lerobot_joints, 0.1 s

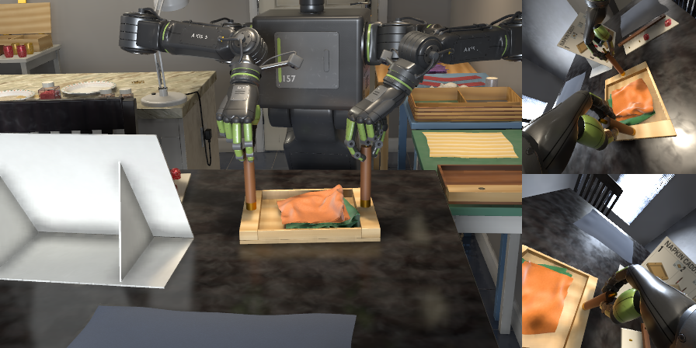R joints 105 26 -97 105 65 -78 82, 511 -37 1063, 0 1 -100, 100 3 0, 13, tips 15 34 123, 24 63 125, 6 62 124, -10 41 57, -22 42 51. L joints 104 62 -98 110 103 -56 -11, 461 196 1058, 1 1 -100, -55 84 0, 14, tips 16 -33 124, 24 -62 125, 6 -61 125, -9 -40 58, -21 -41 52. Torso joints 447. Base. Camera 1694 336 1482, -90 -26 -35, -27 96 -4
{"right_j1.pos": 104.6, "right_j2.pos": 25.8, "right_j3.pos": -97.4, "right_j4.pos": 105.3, "right_j5.pos": 65.4, "right_j6.pos": -78.1, "right_j7.pos": 82.1, "right_grip.pos": 14, "right_thumb_x.pos": 15.4, "right_thumb_y.pos": 33.9, "right_thumb_z.pos": 123.4, "right_index_x.pos": 24.3, "right_index_y.pos": 62.7, "right_index_z.pos": 125.0, "right_middle_x.pos": 6.1, "right_middle_y.pos": 62.0, "right_middle_z.pos": 124.5, "right_ring_x.pos": -9.9, "right_ring_y.pos": 41.4, "right_ring_z.pos": 56.8, "right_little_x.pos": -21.9, "right_little_y.pos": 41.5, "right_little_z.pos": 51.3, "left_j1.pos": 103.9, "left_j2.pos": 62.5, "left_j3.pos": -97.9, "left_j4.pos": 110.5, "left_j5.pos": 103.2, "left_j6.pos": -55.6, "left_j7.pos": -11.1, "left_grip.pos": 14, "left_thumb_x.pos": 16.0, "left_thumb_y.pos": -32.8, "left_thumb_z.pos": 123.7, "left_index_x.pos": 23.8, "left_index_y.pos": -61.9, "left_index_z.pos": 125.3, "left_middle_x.pos": 5.6, "left_middle_y.pos": -61.3, "left_middle_z.pos": 125.2, "left_ring_x.pos": -9.4, "left_ring_y.pos": -40.4, "left_ring_z.pos": 57.6, "left_little_x.pos": -21.3, "left_little_y.pos": -40.5, "left_little_z.pos": 51.7, "t1.pos": 447.0, "forward.pos": 0.0, "left.pos": 0.0, "turn_left.pos": 0.0}

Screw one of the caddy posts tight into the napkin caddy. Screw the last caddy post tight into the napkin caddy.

{"right_j1.pos": 104.9, "right_j2.pos": 18.3, "right_j3.pos": -98.2, "right_j4.pos": 100.0, "right_j5.pos": 67.1, "right_j6.pos": -91.8, "right_j7.pos": 102.6, "right_grip.pos": 0, "right_thumb_x.pos": 17.1, "right_thumb_y.pos": 52.8, "right_thumb_z.pos": 116.4, "right_index_x.pos": 22.2, "right_index_y.pos": 52.2, "right_index_z.pos": 121.5, "right_middle_x.pos": 5.8, "right_middle_y.pos": 53.2, "right_middle_z.pos": 120.6, "right_ring_x.pos": -10.0, "right_ring_y.pos": 42.0, "right_ring_z.pos": 56.2, "right_little_x.pos": -21.6, "right_little_y.pos": 41.5, "right_little_z.pos": 51.2, "left_j1.pos": 92.2, "left_j2.pos": 58.0, "left_j3.pos": -84.3, "left_j4.pos": 99.5, "left_j5.pos": 115.4, "left_j6.pos": -68.2, "left_j7.pos": -41.1, "left_grip.pos": 0, "left_thumb_x.pos": 15.4, "left_thumb_y.pos": -49.1, "left_thumb_z.pos": 118.3, "left_index_x.pos": 22.3, "left_index_y.pos": -53.2, "left_index_z.pos": 122.6, "left_middle_x.pos": 5.7, "left_middle_y.pos": -52.6, "left_middle_z.pos": 121.4, "left_ring_x.pos": -10.4, "left_ring_y.pos": -41.3, "left_ring_z.pos": 56.7, "left_little_x.pos": -21.0, "left_little_y.pos": -40.5, "left_little_z.pos": 51.6, "t1.pos": 448.4, "forward.pos": 0.1, "left.pos": 0.0, "turn_left.pos": 0.0}
